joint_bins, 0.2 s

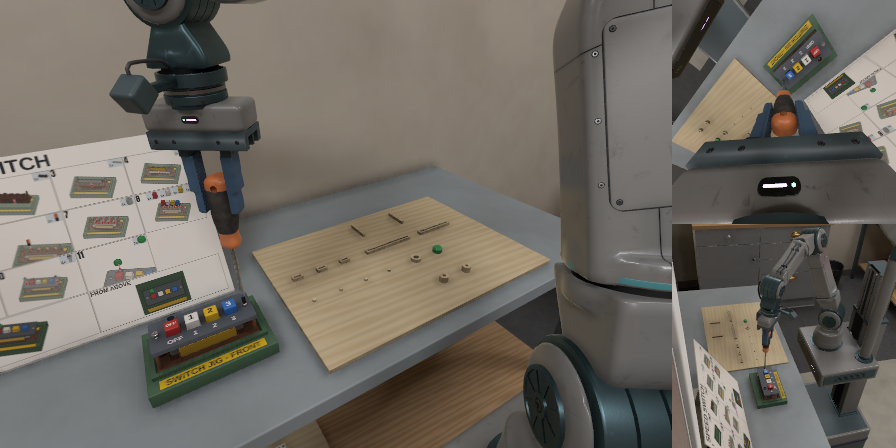R joints 34 19 81 99 -21 78 -92, 434 217 1082, 2 0 -100, 61 79 1, 31. Torso joints 431. Camera 14 280 1270, 77 -41 -49, -49 -87 -4

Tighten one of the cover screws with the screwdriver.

112 117 101 126 141 126 199 50 128
